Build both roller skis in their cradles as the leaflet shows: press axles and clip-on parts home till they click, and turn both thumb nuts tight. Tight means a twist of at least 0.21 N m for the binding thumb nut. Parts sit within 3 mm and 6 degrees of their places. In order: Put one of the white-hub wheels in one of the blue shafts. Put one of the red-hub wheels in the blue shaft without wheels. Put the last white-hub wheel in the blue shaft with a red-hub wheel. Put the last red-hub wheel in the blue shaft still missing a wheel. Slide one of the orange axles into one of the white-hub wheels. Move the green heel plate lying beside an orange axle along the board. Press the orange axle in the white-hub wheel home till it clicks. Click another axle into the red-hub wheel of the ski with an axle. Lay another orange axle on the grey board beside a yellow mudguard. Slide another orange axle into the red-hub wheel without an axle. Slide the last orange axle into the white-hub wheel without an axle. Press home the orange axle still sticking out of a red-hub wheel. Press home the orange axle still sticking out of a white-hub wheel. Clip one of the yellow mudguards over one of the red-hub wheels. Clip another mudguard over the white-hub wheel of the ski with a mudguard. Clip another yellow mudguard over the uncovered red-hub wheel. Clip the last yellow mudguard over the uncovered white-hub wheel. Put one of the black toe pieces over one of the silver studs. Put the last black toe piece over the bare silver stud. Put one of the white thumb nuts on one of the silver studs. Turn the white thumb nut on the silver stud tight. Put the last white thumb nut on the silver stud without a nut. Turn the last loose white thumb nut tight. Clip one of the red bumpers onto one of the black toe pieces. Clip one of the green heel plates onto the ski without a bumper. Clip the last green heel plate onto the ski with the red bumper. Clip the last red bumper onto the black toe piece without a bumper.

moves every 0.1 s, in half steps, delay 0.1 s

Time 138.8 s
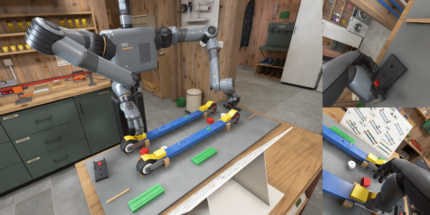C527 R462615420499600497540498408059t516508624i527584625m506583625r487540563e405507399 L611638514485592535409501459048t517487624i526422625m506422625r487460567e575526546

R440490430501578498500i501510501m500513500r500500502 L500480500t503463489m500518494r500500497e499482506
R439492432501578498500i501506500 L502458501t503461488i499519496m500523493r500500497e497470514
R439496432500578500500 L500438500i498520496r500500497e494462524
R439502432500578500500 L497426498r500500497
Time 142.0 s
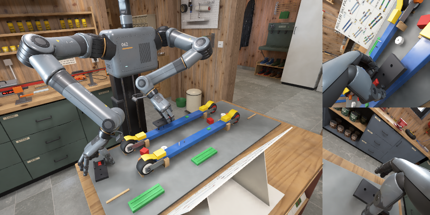C527 R427631381500600500408500460094t516491623i529601625m506602625r487540567e394518400 L500618449532592521443501582045t516484624i526422624m506422625r486457556e551536480

L500498500500502500500
hold
hold
R501512503t500505501i500499500m500498500 L501504498499500502500
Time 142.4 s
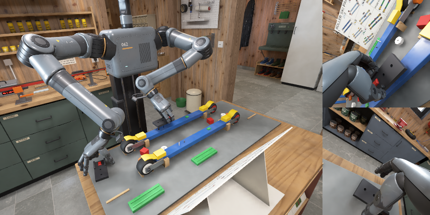C527 R427631381500600500408500460094t516491623i529601625m506602625r487540567e394518400 L500617449532592521444501583045t516484624i526422624m506422625r486457556e551536480

R502522505500502500500t500510501i499493500m500492500 L500510496498500503500
R503528504t500513501i499490500m500489500 L501514498
R502528501t500510500i499491500m500489500 L500514500
R500522500t500501500i500501500m500499500 L500514500
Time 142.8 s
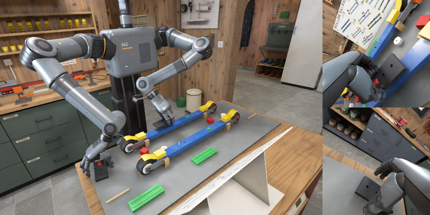C527 R428636381500600500408500461075t516502624i528593625m506594625r487540567e396520399 L500620448531593521444500583045t516484624i526422624m506422625r486457556e552537480

R499514502t501514500i500495500m500493499r500500498 L500514500
R499506502t500501499i500498499m500497499r500500501 L500514500
R500502500i500499499m500497500r500500501 L499514502
Rt500496499m500499500r500500501 L499514502
